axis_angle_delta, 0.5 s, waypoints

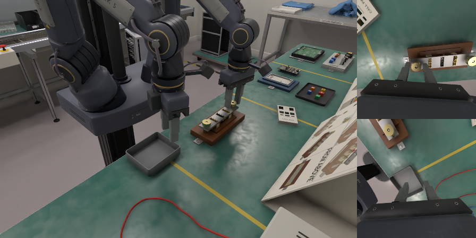R 434 -175 114, 0 0 -100, 92 -40 0, 42. L 436 120 62, 0 0 -100, -20 -98 0, 35. Base. Camera 741 -479 461, -55 60 -59, 74 68 0

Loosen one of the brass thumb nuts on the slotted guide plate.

right position: 0.0 0.0 0.0
left position: 0.0 0.0 0.0; rotation: 0.00 0.00 -1.00 58.4
base: 0.0 0.0 0.0
